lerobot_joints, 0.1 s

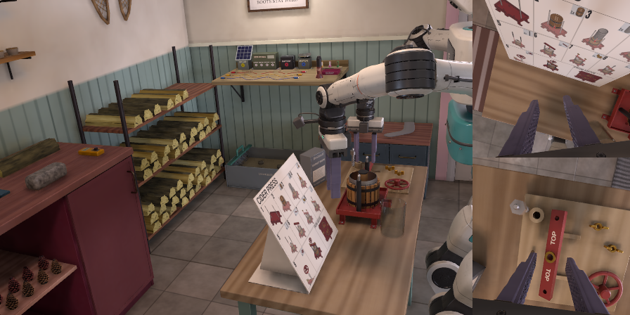R joints 90 65 -125 104 -99 56 -44, 392 -367 729, 0 0 -100, -100 8 0, 50. L joints 113 49 -124 110 -81 70 -104, 430 241 886, 0 0 -100, 34 -94 0, 41. Torso joints 346. Base. Camera 266 1380 1445, 33 -87 -36, -94 -32 -9
{"right_j1.pos": 90.1, "right_j2.pos": 65.0, "right_j3.pos": -125.4, "right_j4.pos": 103.7, "right_j5.pos": -99.4, "right_j6.pos": 56.0, "right_j7.pos": -43.8, "right_grip.pos": 39, "left_j1.pos": 112.7, "left_j2.pos": 48.9, "left_j3.pos": -123.6, "left_j4.pos": 110.5, "left_j5.pos": -81.2, "left_j6.pos": 70.0, "left_j7.pos": -104.4, "left_grip.pos": 32, "t1.pos": 346.1, "forward.pos": 0.0, "left.pos": 0.0, "turn_left.pos": 0.0}

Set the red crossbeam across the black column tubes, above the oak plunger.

{"right_j1.pos": 89.7, "right_j2.pos": 65.0, "right_j3.pos": -125.5, "right_j4.pos": 103.1, "right_j5.pos": -99.7, "right_j6.pos": 55.6, "right_j7.pos": -43.8, "right_grip.pos": 39, "left_j1.pos": 112.7, "left_j2.pos": 48.9, "left_j3.pos": -123.6, "left_j4.pos": 110.4, "left_j5.pos": -81.2, "left_j6.pos": 70.0, "left_j7.pos": -104.4, "left_grip.pos": 32, "t1.pos": 346.2, "forward.pos": -0.1, "left.pos": 0.0, "turn_left.pos": 0.0}
